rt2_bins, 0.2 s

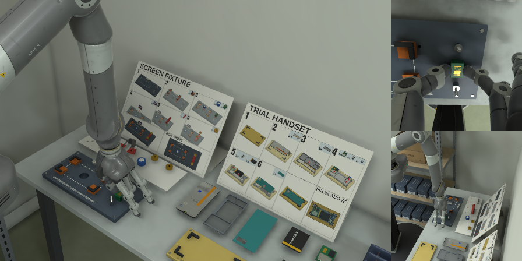R 461 -166 43, 11 -7 -99, -27 -96 4, 18, tips 0 -21 175, 30 101 174, 0 20 178, -30 96 176. Base. Camera -378 -623 964, 79 21 -58, 31 -95 8

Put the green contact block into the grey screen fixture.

0 128 128 126 128 128 128 249 128 128 128 128 128 128 128 128 128 128 128 128 128 128 128
